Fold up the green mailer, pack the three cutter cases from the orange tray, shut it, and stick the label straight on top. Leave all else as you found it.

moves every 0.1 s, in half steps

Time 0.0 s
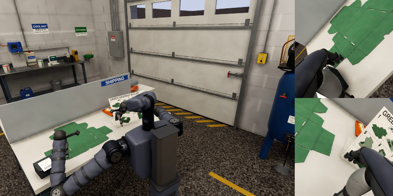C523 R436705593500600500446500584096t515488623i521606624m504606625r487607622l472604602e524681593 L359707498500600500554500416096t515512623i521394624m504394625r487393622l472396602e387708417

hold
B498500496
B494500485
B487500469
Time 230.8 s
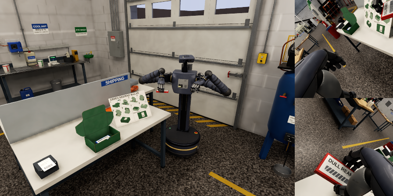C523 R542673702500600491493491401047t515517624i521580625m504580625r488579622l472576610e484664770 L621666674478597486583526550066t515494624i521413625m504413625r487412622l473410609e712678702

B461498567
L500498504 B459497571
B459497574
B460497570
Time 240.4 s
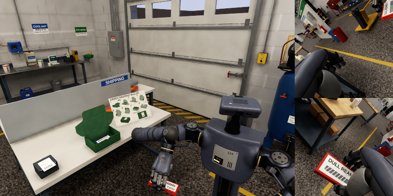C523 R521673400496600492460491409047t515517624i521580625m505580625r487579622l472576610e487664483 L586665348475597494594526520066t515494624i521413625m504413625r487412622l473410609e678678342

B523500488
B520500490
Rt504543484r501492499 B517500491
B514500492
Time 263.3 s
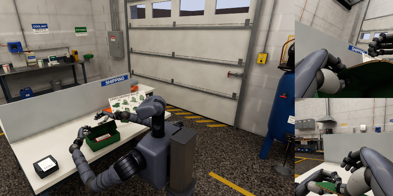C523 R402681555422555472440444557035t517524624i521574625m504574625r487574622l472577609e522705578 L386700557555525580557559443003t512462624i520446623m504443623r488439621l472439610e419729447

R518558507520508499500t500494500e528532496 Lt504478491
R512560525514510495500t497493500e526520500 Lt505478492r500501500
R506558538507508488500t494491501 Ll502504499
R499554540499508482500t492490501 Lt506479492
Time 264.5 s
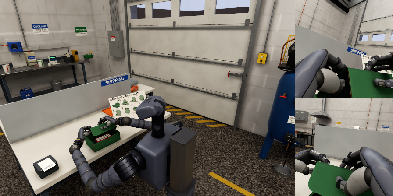C523 R405697562423562488443439555021t519535621i522571625m504572625r487573621l473573610e528711577 L387701556554524581553564445002t513461624i521444624m504442624r488441621l472441609e420730447

R518546497529514514500t498506499i499491498m500494499 L517520483518506525500t506483493i500505498m500502498
R516548495527514514500t497498501i499494499m500496499 L517524483518506527500t505486494i500505498l501501500
R512548493527514512500t496495502i500497499m500497499 L515526483520506529500t504485495i500506498m500504498l500499500
R511548491525512512500t496493502i500499500m500498500l500501500 L515526483520506531500
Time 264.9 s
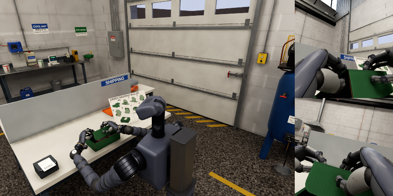C523 R408704560416554508455423546019t520535621i521568624m504570625r487572621l473573610e532725569 L390706553552524582535581454002t513460624i521443625m504442623r488440621l473442609e426734449

R511550491525512512500t496492502m500499500e519556449 L513528483520506531500t505482494i500508497r500501500l500501500
R509550491523514510500t496494502m500498500e515552449 L513528487518504529500t505480492i499510496m500505498l501500500
R504536494516510505500t496495501m500498500r500501500e508534464 L509518491511502519500t505479491r500501500
Rt497496501e503514486 Li499511496r500501500
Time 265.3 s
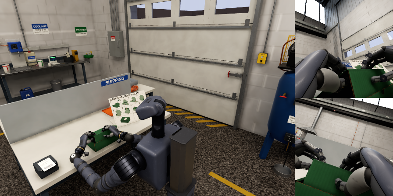C523 R410711558414546520464415538026t518529623i521569625m504570625r487573621l473573610e535735560 L392711550549524584520591463001t513459624i520443625m504443623r488442621l473442609e428735451

Rm500498500 Lt505481492i500509496l499500500
Rt497497501l500501500 Lt506479491i500511496r500501500
R498508506498500496500i500500501 Lt504484494i500508497m501504499
R498506504495500490500t497497501i500501501m500499500r500501500 L500498498t501494498i500503499m500501499l501500500
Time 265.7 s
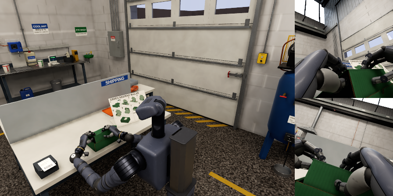C523 R410711558414547520462416539029t518526624i521570626m504570626r487573621l473574610e535735560 L392711550549524584520591463001t514460624i521443625m504443623r488442621l472443609e428735451

R498502502489500483500t497495501i500503500m500502500l499502500 L498498496t500501500i499499500m500499500r500499500l501499500
R498502500487498479500t497494500i500504499m500503499 L496498494t500502500i499497500m499497500r500497500l501497500
R500498496487498479500m500502499 L495498492t500502499i500496500m500496500r500495500l500496500
R500498496491498485500i500502500 L487496485500496500500t500502499i500495500m500495500r500495500l500495500
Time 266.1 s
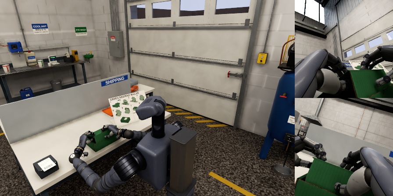C523 R410711558421560514451426545039t515520624i521573625m504575625r487575621l472576610e532729565 L391710549549524584520591463011t513466625i520440625m504440623r488439621l473439609e428735450

R500500498497500492500t500499500r500499501 L480490475500490500500t501511499i500490500m500489501r500489501l500491500
R500502498498500494500 L474484466500484500500t502512499i500492501m500491502r500493501l499490500e495510460
R500504498497502492500m499499500 L472480464500480500500m500496502e495512452
R502506498495506488500r500497500 L470472462496474500500t501503500m500499501r500499500
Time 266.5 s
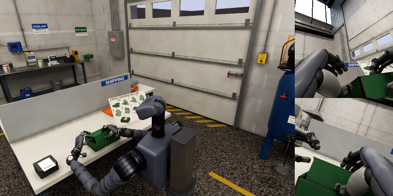C523 R411712557425565514447430548040t515520624i521574625m504575625r487576622l472576610e531727567 L385707542538524589524591465031t515478624i520431626m504431625r488431622l472429609e427737443

R502508498493506482500m499498500 L472464460492470497500t500499500
R502510500493506482500m500498500 L486468461484476495500t500498501i501500500
R504514498495506484500r501497499 L500476464474482492500
R504516498497506486500 L504478468468486492500
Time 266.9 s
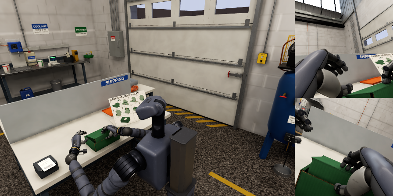C523 R412714557435575514441439553040t515520624i521574625m504574625r488575622l472576610e527725567 L382701534523537590534584457030t515476625i521431626m504431625r488430622l472428609e424738428

R504514498497506486500r500497499 L506478468468488492500
R504514498497506486500m500498500 L508478468468488492500
R504516498497506486500 L510478471468490494500
R502518498497506486500e486492501 L512476473466496498500
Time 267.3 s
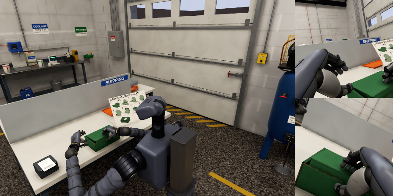C523 R413718556444581515437446557039t515520624i521574625m504574626r488573621l472576610e524724567 L384697527518557580541570441030t515476625i521431626m504431625r488430622l472428609e413726411

R500520498497504488500 L514474475466502502500
R500522498499504488500m501498499 L514474475464506504500
R500522498499504488500r500501500 L514476477466506504500
R500512498499502492500 L509486485480504503500
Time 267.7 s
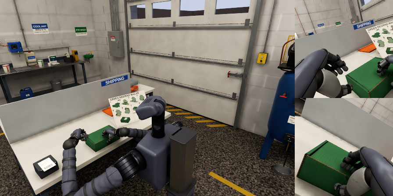C523 R413722556451586516435452559039t515520624i521574625m505574625r488573621l472576610e521723566 L386692521519575563537554424030t515476625i521431626m504431625r488430622l472428609e405714408

Rr500502500
L500500500
Rm499497500
R500500500 L502496498498502502500
R500484500 L519478481487504509500
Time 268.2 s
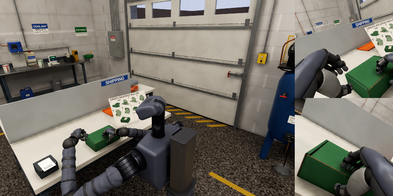C523 R413722556452586516434453559040t515520624i521574625m504575625r488574621l472576610e521723566 L387692520519577562536553423030t515476625i521431626m504431625r488430622l472428609e404712408

R500464500 L538460464479506517500
R502450500m500499500 L547450457475508520500
R510450501500498500500m500501500 L545454457475508520500
R536446508502488494500m500502500e516466533 L532466468481504515500
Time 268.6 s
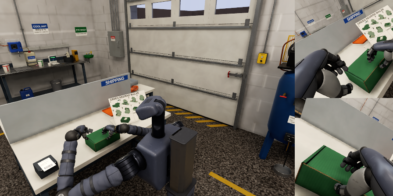C523 R414713556452587515434453559038t515520624i521574625m504572625r488574621l472576610e518720568 L395683511510588546525543413030t515476625i521431626m504431625r488430622l472428609e400701406

R563440516503478490500e545456551 L519480479487502509500
R577436521505474488500 L517484487490504507500
R579436519505472486500 L517484487492504505500
R579438517503472486500 L515484487492502505500
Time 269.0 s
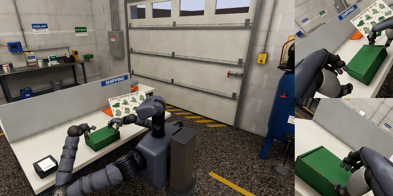C523 R430700560458590510421458544039t515520624i521574625m504574625r488574621l472576610e529710579 L399679507505592539521537409030t515476625i521431626m504431625r488430622l472428609e398696406

R577438517503472488500 L515484485492502505500
R577436517505472488500 L517484485492504507500
R577436517505474486500 L515484485492504507500
R577438517503474486500 L515484485492502507500
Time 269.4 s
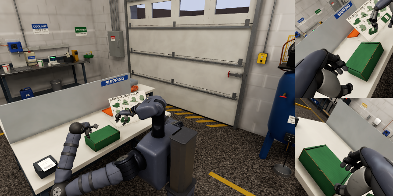C523 R445688563464593506411463527039t515520624i521574625m504574625r488574621l472576610e542699586 L402676504501594533518533407030t515476625i521431626m504431625r488430622l472428609e396692407

R577438517503472486500 L515484485492502505500
R577438517503472486500 L515484487492502505500
R573442517503474488500 L515486487492502505500
R543464511501484492500 L508492493494502504500
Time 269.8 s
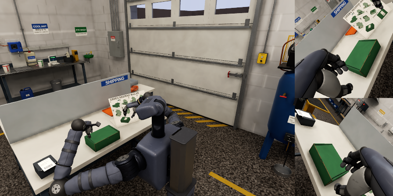C523 R464673567473596502404473505039t515520624i521574625m504574625r488574621l472576610e553689589 L405672500497596527515527405030t515476625i521431626m504431625r488430622l472428609e395688409

R514490503
L498500500
hold
hold
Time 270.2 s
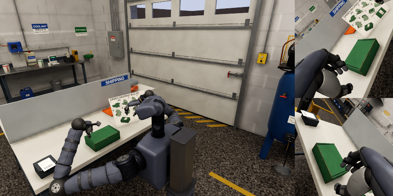C523 R466672567475597501403475503039t515520624i521574625m504574625r488574621l472576610e553688589 L406672500497597526514526404030t515476625i521431626m504431625r488430622l472428609e395687409

hold
hold
R500498502 L502498500
L502498500
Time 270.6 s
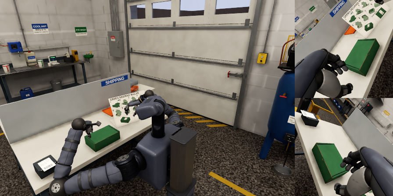C523 R466672567475597501403475503039t515520624i521574625m504574625r488574621l472576610e553688589 L406672500496597526514526404030t515476625i521431626m504431625r488430622l472428609e395687409

hold
hold
L467514480508490505500t500496499i500502500m500501500r500503500l500503500
L432526460517480509500t501489497i499506498m501503499
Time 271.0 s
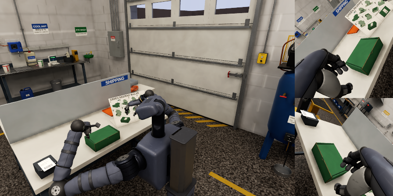C523 R466672568475597500403475503039t515520624i521574625m504574625r488574621l472576610e553688589 L401674497493595529518530406027t515474624i521432626m504431625r488432622l472430609e396688406

L421530447521476511500t500496499i500502499m500501500
L423530447519476509500t501491498i500505499m500502499
L423530453519476509500t501486496i500507499m500504499
L425528457519478509500t502484495i499509498m500505499e559456394
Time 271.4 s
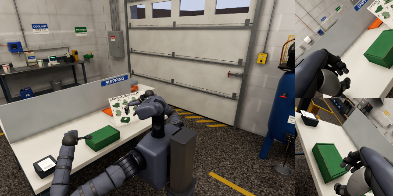C523 R466672567475597500403474503039t515520624i521574625m504574625r488574621l472576610e553688589 L383680487480589541532546417007t516460621i521440624m504435624r488433622l472431609e406690381

L440524464515482509500t499510503i500495501m500500501e552440413
R500500498 L458518471512486507500e538462446
L465516480510488507500e521512479
L461518479510488505500e516558495
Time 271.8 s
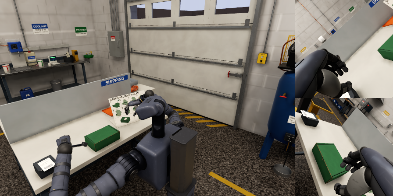C523 R466672567474597501403474503039t515520624i521574625m504574625r488574621l472576610e553688589 L373683481470583547537555425023t515472624i521434625m504434625r488433622l472431609e415684368

L446524468514484507500
L429528455517480509500
L423532451517476509500
L423532453517476509500
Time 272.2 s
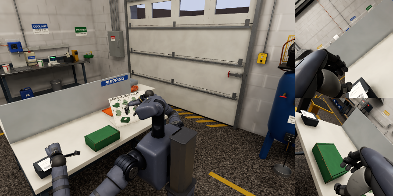C523 R466672567475597501403475503039t515520624i521574625m504574625r488574621l472576610e554688589 L357689472458575551544566439023t515472625i521434625m504434625r488433622l472431609e421703369

L425532455519476511500
L429530457519476509500
L454520473512484507500
L483506491
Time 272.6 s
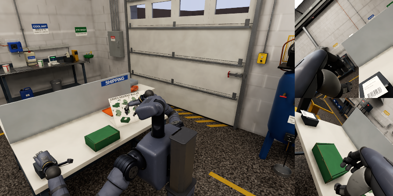C523 R466672567475597501403475503039t515520624i521574625m504574625r488574621l472576610e553688589 L344694464447566553547575454023t515473625i521434625m504434625r488433622l472431609e427716373

hold
hold
L513542511506496504500
L523584519509492509500
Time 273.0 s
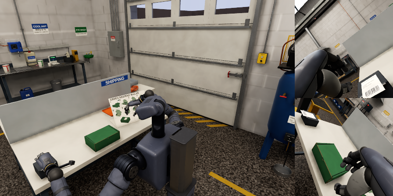C523 R466672567475597501403475503039t515520624i521574625m504574625r488574621l472576610e553688589 L346700466444564553547577456023t515473625i521434625m504434625r488433622l472431609e429720374

L523598523511490511500
L514590525511490513500
L494578530511494513500
L472560532509498513500
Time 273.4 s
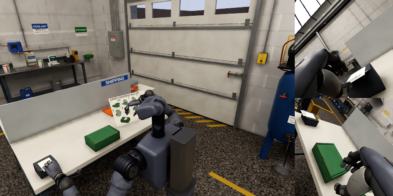C523 R466672567475597501403474503039t515520624i521574625m504574625r488574621l472576610e553688589 L346718472435553555541585466024t515473625i521434625m504434625r488433622l472431609e443738386

L464540530505500508500
L468524526504500504500
L473510522
L477504521
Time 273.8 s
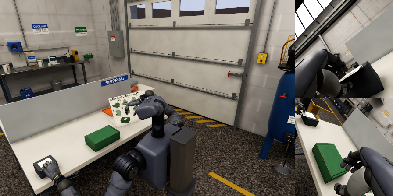C523 R466672567475597501403475503039t515520624i521574625m504574625r488574621l472576610e553688589 L339723478434550556538587468024t515473625i521434625m504434625r488433622l472431609e439739392

L485500511
hold
L500500500
hold
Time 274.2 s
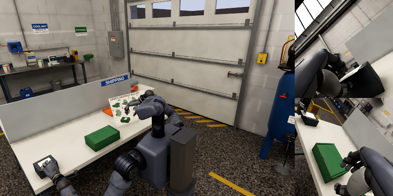C523 R466672567475597501403475503039t515520624i521574625m504574625r488574621l472576610e553688589 L338723479434550556538587468024t515473625i521434625m504434625r488433622l472431609e437739393

hold
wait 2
L498500498
hold
hold
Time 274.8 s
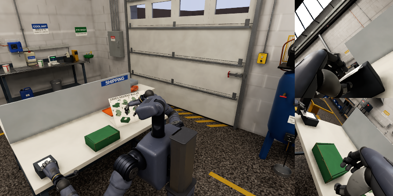C523 R466672567475597501403475503039t515520624i521574625m504574625r488574621l472576610e553688589 L338723478434550556538587468024t515473625i521434625m504434625r488433622l472431609e437739393

hold
Lt500494500i500504500m500505500r500505500l500505500
hold
Lt500494500i500504500m500505500r500505500l500505500
Lt500495500i500504500m500505500r500505500l500505500
